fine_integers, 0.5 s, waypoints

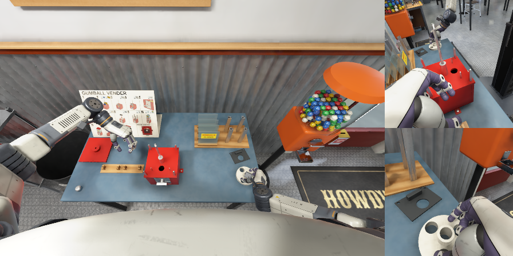R 377 -295 33, 36 31 -88, 65 -76 0, 37, tips 15 11 125, 15 83 125, 6 43 74, -10 40 66, -21 39 60. L 437 307 223, -46 -1 -89, 4 100 -3, 35, tips 15 -22 124, 24 -72 126, 7 -72 125, -10 -40 66, -22 -39 59. Base. Head 0 56. Camera 121 0 865, 56 0 -83, 0 -100 0
37748,-29491,3286,-27134,-10114,-6833,3679,1466,1119,12475,1520,8253,12511,641,4341,7448,-965,3984,6569,-2144,3887,5955,43720,30744,22330,-617,-26645,297,3504,1508,-2188,12421,2380,-7203,12566,668,-7181,12548,-996,-4036,6575,-2171,-3867,5945,0,0,0,-22,9772

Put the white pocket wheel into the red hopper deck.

37742,-29460,3088,-27150,-10104,-6826,2797,1466,1719,12375,1520,7748,12510,642,4274,7394,-967,3990,6580,-2111,3964,5984,43737,30703,22326,-633,-26626,366,3499,1506,-2215,12439,2379,-7233,12566,671,-7184,12548,-998,-4041,6564,-2132,-3874,5864,3,-20,0,-35,9771
